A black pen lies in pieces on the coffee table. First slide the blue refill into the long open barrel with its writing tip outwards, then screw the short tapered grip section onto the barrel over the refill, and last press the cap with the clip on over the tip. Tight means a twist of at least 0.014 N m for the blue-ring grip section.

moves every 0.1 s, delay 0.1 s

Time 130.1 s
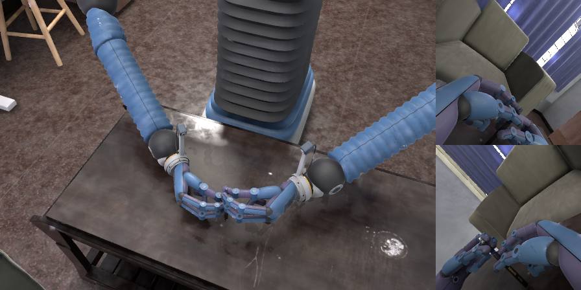C550 R501684359592504461461500408007t515531645i524553643m506553642r491536557e409634499 L503675358403505525525500597006t515469644i524448642m506447642r491464558e652613420

L496498495500528499500
L496497496500529499500
L495497496499529499500
L494497496499528500500
L494497497499526500500
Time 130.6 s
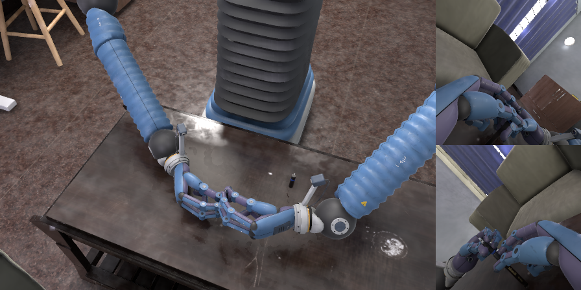C550 R501684359592504461461500408007t514531645i524553643m506553642r491536557e409634499 L503675357426506566567500575006t515469644i524448642m506447642r491464558e630598404

L495497499499523500500
L496496500499517500500
L497497501499511500500
L498497501499506500500
L499497501500503500500
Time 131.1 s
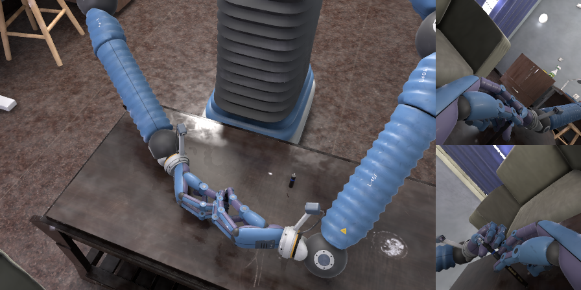C550 R501684359592504461461500408007t514531645i524553643m506553642r491536557e409634499 L503674357453507588588500548006t515469644i524448642m506447642r491464558e606599401

hold
hold
Lt500494500i499504499m500502499
Lt500498500i500501500m500501500
L499498501t500501500i500499500m500499500
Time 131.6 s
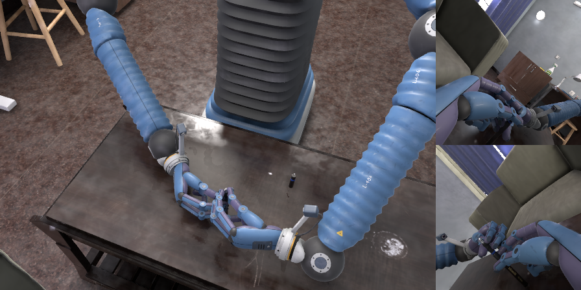C550 R501684359592504461461500408007t514531645i524553643m506553642r491536557e409634499 L503674357455507589589500545006t515469644i524448642m506447642r491464558e604599401

hold
Lt500501500i500499500m500499500
Rt502511499 Li500499500m500498500
Lt500502501i500498500m500497500
hold
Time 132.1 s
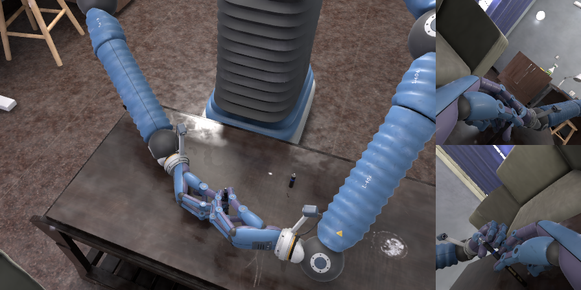C550 R501684359592504461461500408007t515531645i524553643m506553642r491536557e409634499 L502674357455507589589500545010t515471645i524446643m506446642r491464558e604600401

hold
hold
L500498502500499500500
L501498502500497501500
L502498502500493501500
